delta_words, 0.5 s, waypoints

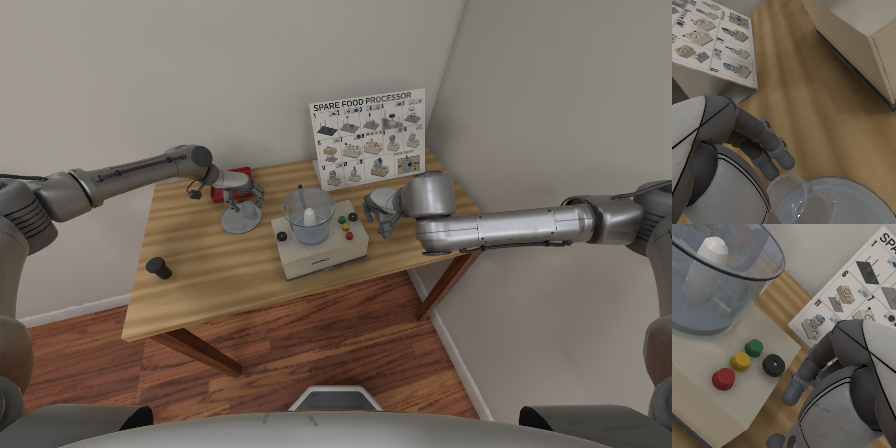R 102 532 410, 0 100 0, -48 0 88, 15, tips 16 29 122, 18 73 124, 7 47 80, -11 44 71. L -289 626 566, 1 100 1, -91 1 -41, 54, tips 13 -16 134, 26 -86 135, 7 -86 135, -11 -43 71. Base. Head 0 52. Camera 686, 0 79 62, 100 0 0

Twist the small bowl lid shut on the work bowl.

R right 0 tipaway 0 close 1t500500500i500500500m500500500r500500500 L down 6 tipaway 0 close 7t501494500i500503500m500503500r500500500
